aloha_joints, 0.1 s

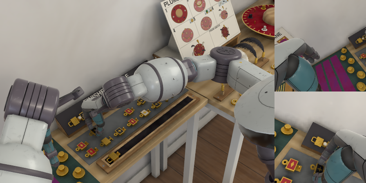R joints 117 28 -78 107 -133 87 -97, 789 51 819, 1 11 -99, 100 -9 0, 13, tips 21 33 153, 23 79 155, 9 54 81. L joints 129 69 -54 123 80 -97 49, 642 321 1079, 0 0 -100, -100 0 0, 119, tips 22 14 152, 30 -130 154, 6 -130 154. Torso joints 242. Base. Camera 72 514 1689, 55 -53 -64, -72 -69 -5
[2.245, 1.211, -0.951, 2.141, 1.401, -1.697, 0.851, 1.00, 0.022, 0.014, 0.152, 0.030, -0.130, 0.154, 0.006, -0.130, 0.154, 2.048, 0.487, -1.370, 1.868, -2.326, 1.526, -1.698, 0.11, 0.021, 0.033, 0.153, 0.023, 0.079, 0.155, 0.009, 0.054, 0.081, 0.242, 0.000, 0.000, 0.000]

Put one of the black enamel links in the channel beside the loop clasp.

[2.245, 1.211, -0.951, 2.141, 1.401, -1.697, 0.851, 1.00, 0.022, 0.014, 0.152, 0.030, -0.130, 0.154, 0.006, -0.130, 0.154, 2.071, 0.489, -1.352, 1.892, -2.296, 1.559, -1.693, 0.00, 0.022, 0.043, 0.151, 0.024, 0.069, 0.153, 0.009, 0.055, 0.080, 0.242, 0.000, 0.000, 0.000]
